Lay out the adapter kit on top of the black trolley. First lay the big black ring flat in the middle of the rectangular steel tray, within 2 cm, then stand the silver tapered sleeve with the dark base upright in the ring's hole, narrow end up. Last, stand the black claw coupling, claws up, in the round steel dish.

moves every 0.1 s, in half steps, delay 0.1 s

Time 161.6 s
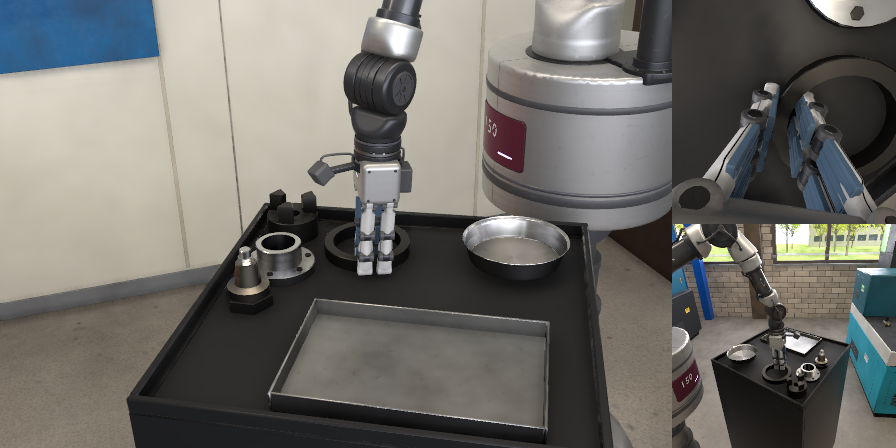C527 R506642503495600499488500599018e540507533

R500468492500496500500
R507456474502492500500
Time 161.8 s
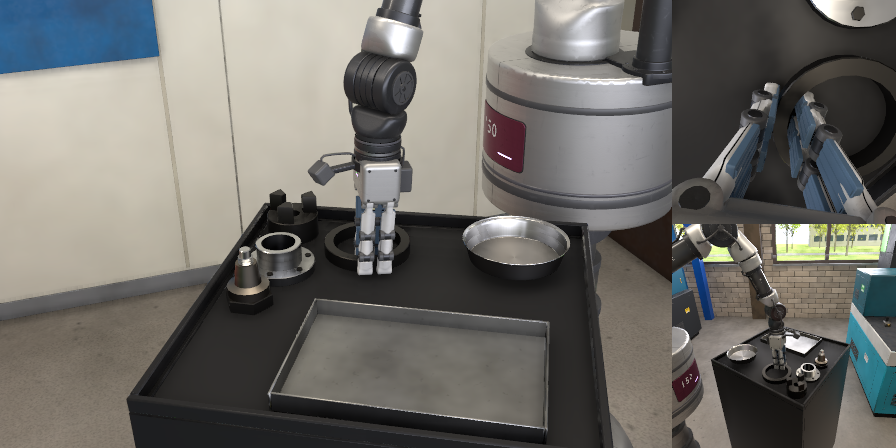C527 R506641503495600499488501599018e540506533

R514446448502486502500
R519450421502482502500
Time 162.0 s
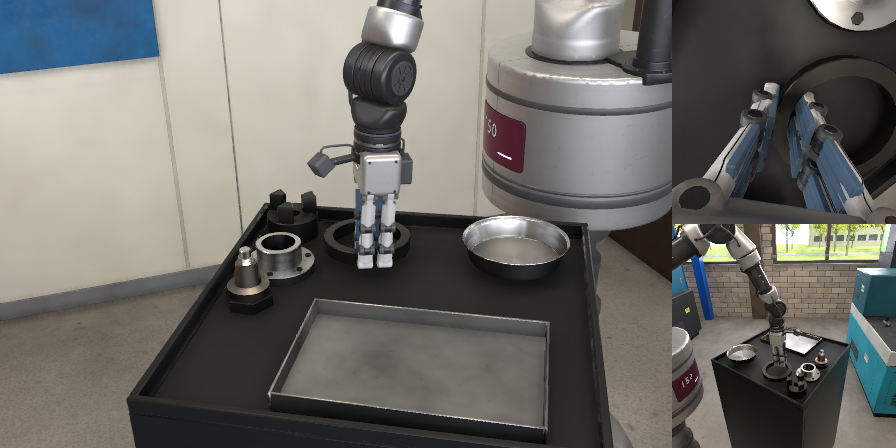C527 R506637501495600498485501599018e542504533

R524458405502480502500
R526468397502478500500
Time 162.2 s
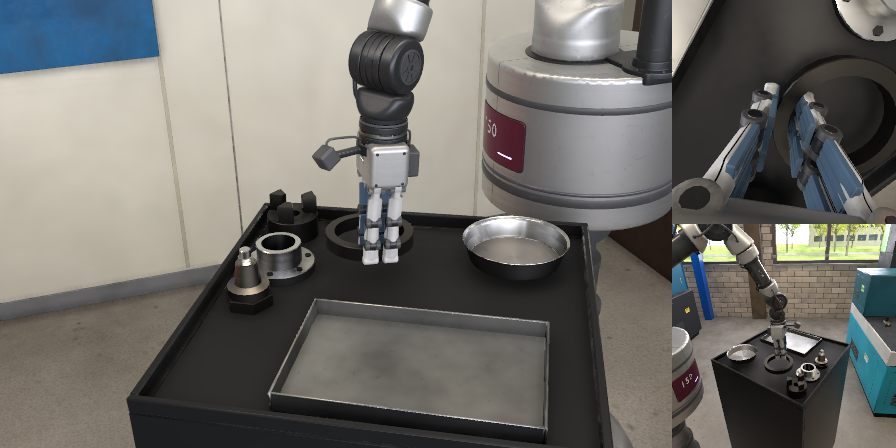C527 R508632494494600498479501598018e545502531

R526474395502478500500
R527480393502478502500
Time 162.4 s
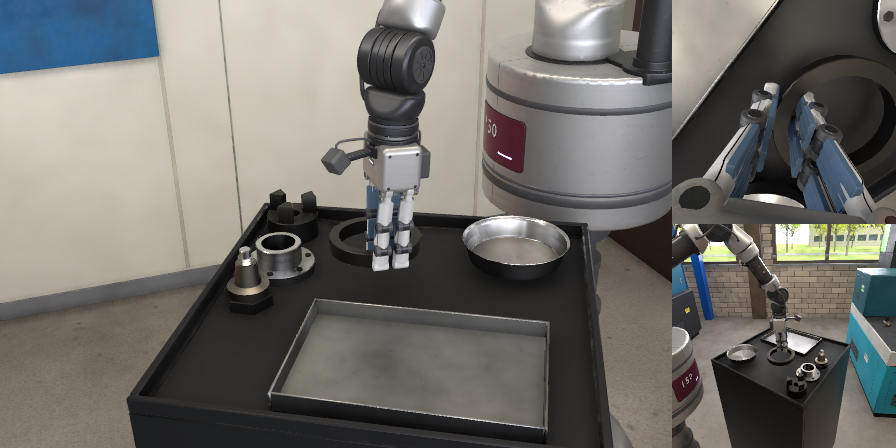C527 R511629483495600498472501596018e549504527

R527484393500478502500
R527486393500478502500
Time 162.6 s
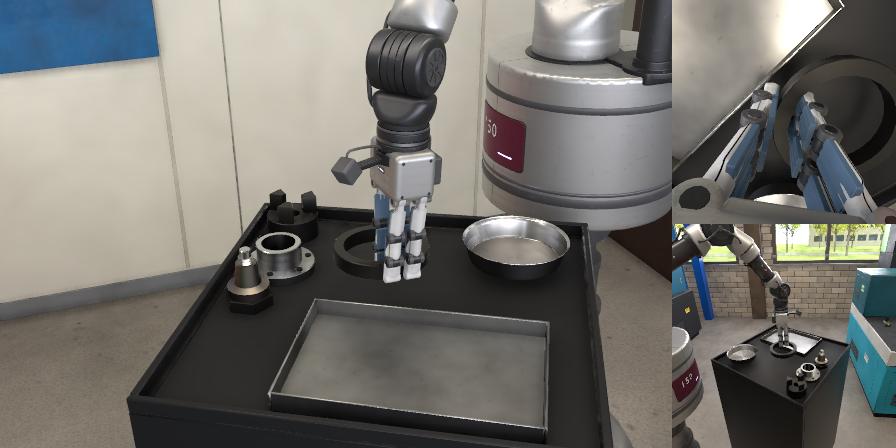C527 R513627472495600498465500594018e551507523

R527488393500478500500
R527494393500478502500
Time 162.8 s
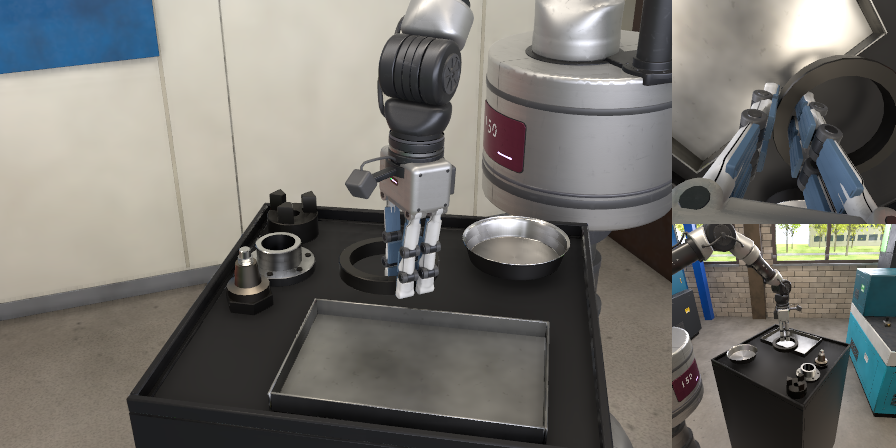C527 R516626461495600497457500590018e554512518

R526498393500478502500
R523504402500478502500
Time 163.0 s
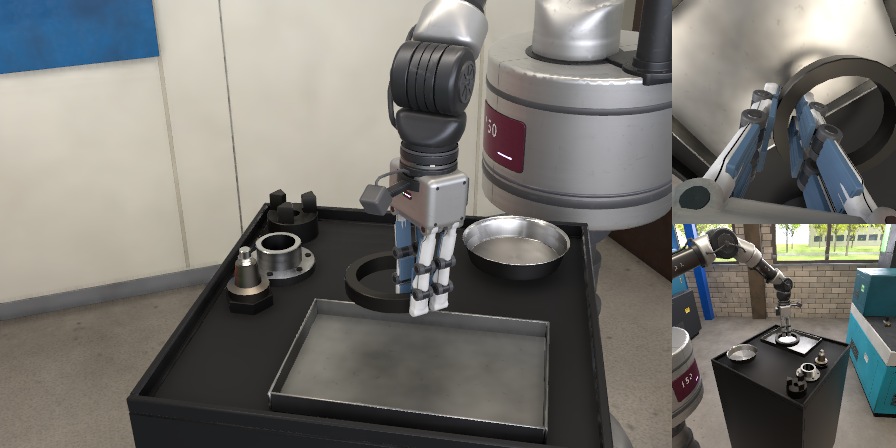C527 R519626450496600497451500587018e556519513

R520508414500478502500
R514516438498480502500
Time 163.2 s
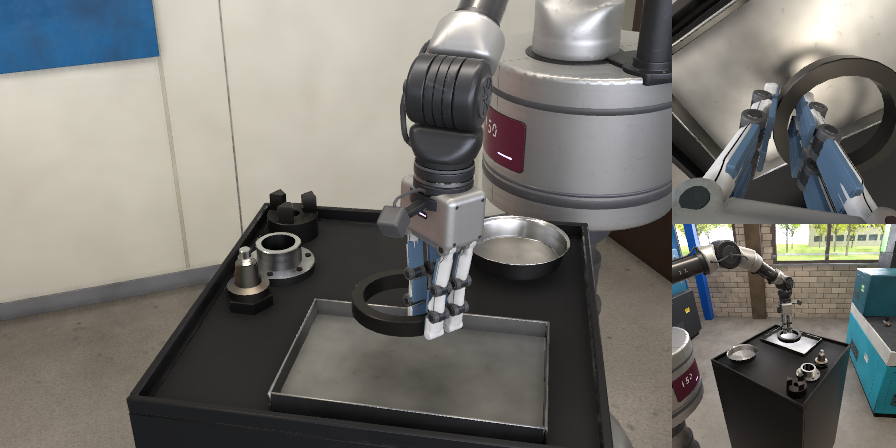C527 R521626442496600497445500584018e557528509

R508518458498484502500
R504512479
